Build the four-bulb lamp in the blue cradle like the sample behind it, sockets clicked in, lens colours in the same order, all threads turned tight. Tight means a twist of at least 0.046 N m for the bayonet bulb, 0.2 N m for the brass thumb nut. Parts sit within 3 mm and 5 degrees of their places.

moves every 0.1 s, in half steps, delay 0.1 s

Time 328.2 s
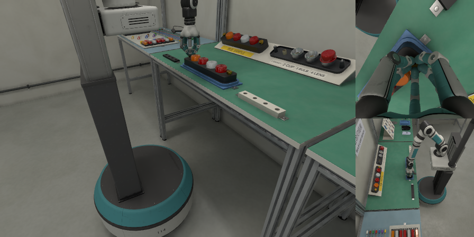C531 R513571542500600500600500504012t500487644i514494644m509511645r492512645l486495644e487414514

R498508497500604500500i495503497m496495497r504494497l505503497
R498508497500604500500t500502499i494504496m495494496r504493496l506503496
R498508497500604500500t500503499i492504496m495493496r505492495l508503496
R498508497500604500500t500504498i491504495m494492495r506491494l509504495
R499508496500604500500t500505497i490505494m493491493r507490493l510504494
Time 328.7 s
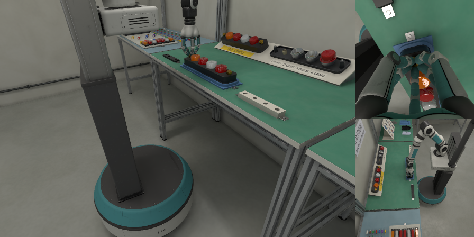C531 R513571542500600500566500425011t500488644i514494644m509511644r492512645l486495644e487414514

R499508496500604500500i489505493m492490493r507489492l511504493
R498508497500604500500t500506496i488506492m492489492r508488491l512505492
R498508497500604500500
R498508497500604500500
R499508498500578500500
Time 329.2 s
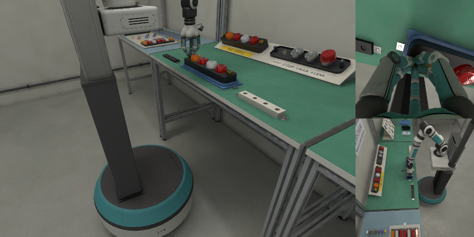C531 R513571542500600500464500407011t500487643i514494644m509511644r492512645l486495644e487414514

R500508497500534500500
R500508497500508500500
hold
hold
R499506496t500505498i490505494m493491494r507490493l510504494
R499502496t500499500i497503498m498497498r502496497l503502498
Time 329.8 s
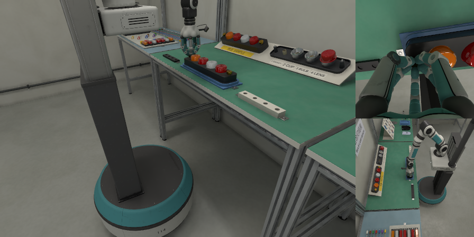C531 R513571542500600500442500419011t500487643i514494644m509511644r492512645l486495644e487414514

R499498498500490500500t500493502i505500501m503504501r497503501l495500501
R499494498500472500500t500491503i507500502m504506502r495506502l493499502
R500492497500446500500t500491504i508499503m505507503r494507503l492498503
R499496496500418500500t500496502i504499502m503504502r497504502l496499502
R498498497500402500500m501502501
